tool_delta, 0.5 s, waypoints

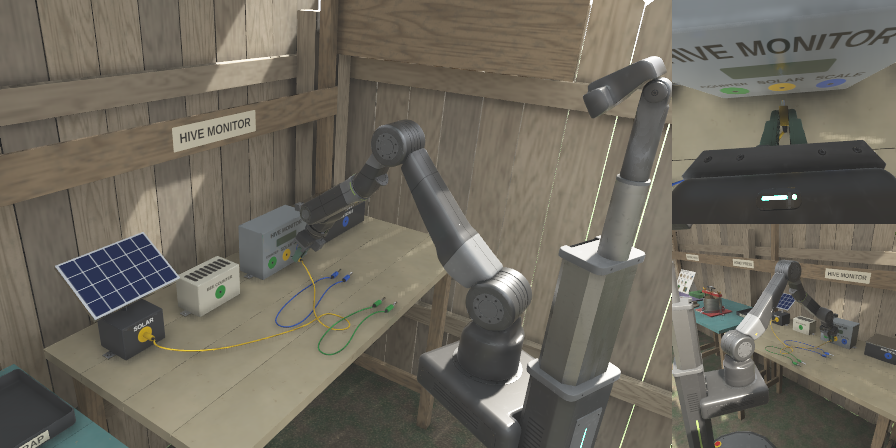R -88 787 1528, -41 87 28, 55 0 83, 12. Base. Camera 841, 2 40 92, 100 -4 0

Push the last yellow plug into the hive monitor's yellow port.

R507500505500500500488 B500500500
